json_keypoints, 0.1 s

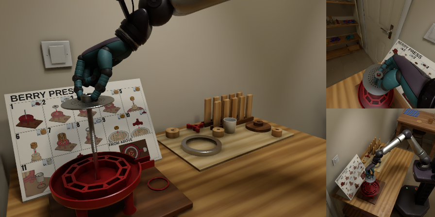R 621 278 295, -17 46 -87, 94 35 0, 11, tips 17 28 124, 16 64 125, 6 45 63, -10 43 56, -22 42 51. Base. Camera 187 526 402, 64 -71 -29, -75 -66 -3
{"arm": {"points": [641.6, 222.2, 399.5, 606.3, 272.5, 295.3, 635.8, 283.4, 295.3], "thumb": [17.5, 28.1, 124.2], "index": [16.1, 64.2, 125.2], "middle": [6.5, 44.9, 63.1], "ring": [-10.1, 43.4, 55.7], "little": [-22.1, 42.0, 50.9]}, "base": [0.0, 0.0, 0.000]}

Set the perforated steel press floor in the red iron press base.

{"arm": {"points": [641.3, 220.4, 382.9, 612.2, 272.9, 278.6, 630.9, 279.8, 278.7], "thumb": [20.1, 47.2, 118.2], "index": [18.5, 45.7, 118.9], "middle": [6.5, 45.0, 63.0], "ring": [-10.2, 43.7, 55.4], "little": [-21.7, 42.0, 51.0]}, "base": [-0.1, -0.1, 0.000]}
